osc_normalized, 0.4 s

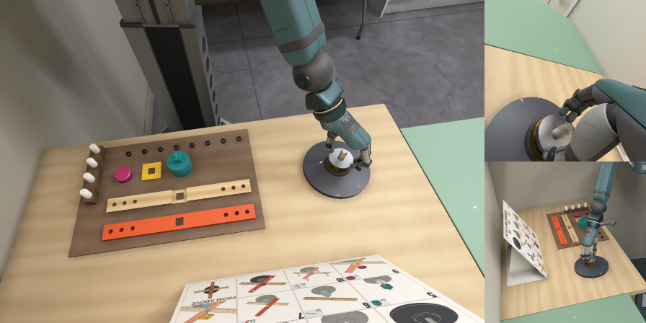R 420 579 68, -1 3 -100, 57 82 2, 49, tips 15 16 124, 24 80 125, 6 80 125. Base. Camera 774 392 605, -51 -9 -86, -9 99 -5

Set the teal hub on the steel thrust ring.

[-0.002, 0.001, 0.030, 0.000, 0.000, 0.000, -0.16, 0.000, 0.003, 0.006, 0.000, 0.000, 0.000, 0.000, 0.000, 0.000, 0.000, 0.000, 0.000]
